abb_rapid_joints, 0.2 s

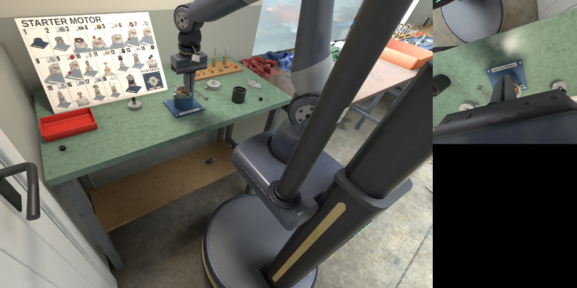R joints -32 25 96 0 59 -151, 396 214 957, -1 0 -100, -5 100 0, 4. Torso joints 482. Base. Camera -227 519 1353, 59 -43 -69, -51 -85 9
MoveAbsJ [-32.3,24.9,96.2,0.5,59.1,-151.0], vmax, fine, tool0;
g_MoveTo 4.0;
Set_torso [481.8];
Set_base [0.0,0.0,0.0];

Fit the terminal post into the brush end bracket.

MoveAbsJ [-31.8,25.2,96.6,0.3,58.5,-151.4], vmax, fine, tool0;
g_MoveTo 0.0;
